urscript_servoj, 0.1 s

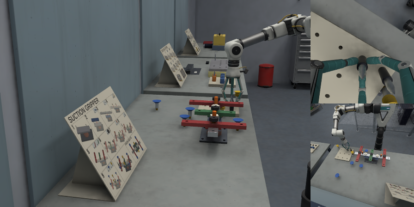R joints 80 87 -100 101 -95 71 106, 388 -471 54, -1 0 -100, 1 100 0, 19, tips 0 -16 199, 14 8 200, -14 8 200. Torso joints 446. Base. Camera 455 1519 603, 17 -95 -27, -98 -18 0
servoj([1.3996, 1.5110, -1.7452, 1.7604, -1.6588, 1.2342, 1.8446])
rq_move(227)
set_thumb([0.000, -0.016, 0.199])
set_index([0.014, 0.008, 0.200])
set_middle([-0.014, 0.008, 0.200])
set_torso([0.446])
set_base([0.000, 0.000, 0.0000])

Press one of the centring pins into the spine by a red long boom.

rq_move(253)
set_thumb([0.000, 0.005, 0.191])
set_index([-0.013, -0.007, 0.186])
set_middle([0.013, -0.008, 0.187])
set_base([0.000, 0.000, 0.0001])
